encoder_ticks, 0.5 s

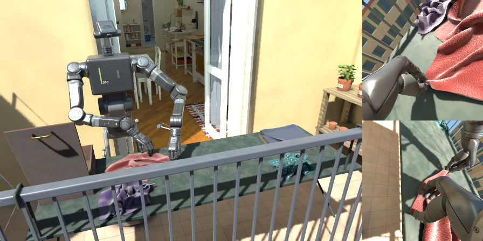R joints 46 4 -82 77 34 -48 19, 395 153 768, 0 0 -100, 52 85 0, 43, tips 15 18 125, 21 75 125, 4 76 125, -12 77 122, -27 78 109. L joints 42 42 -54 71 61 -41 -5, 558 286 787, 0 0 -100, -91 41 0, 0, tips 14 -37 125, 18 -53 126, 4 -52 126, -12 -47 122, -27 -49 109. Torso joints 358. Base. Camera 1814 49 1623, -88 21 -42, 25 97 -4
2568,2096,1115,2927,2439,1504,2261,43,15,18,125,21,75,125,4,76,125,-12,77,122,-27,78,109,2521,2527,1430,2857,2738,1578,1993,0,14,-37,125,18,-53,126,4,-52,126,-12,-47,122,-27,-49,109,358,0,0,2048

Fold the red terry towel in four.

2566,2095,1113,2921,2444,1505,2258,29,15,24,124,21,66,125,4,68,125,-12,67,122,-27,68,109,2521,2527,1430,2857,2738,1578,1993,0,18,-63,114,19,-38,120,5,-45,122,-12,-47,121,-28,-49,110,357,0,0,2048
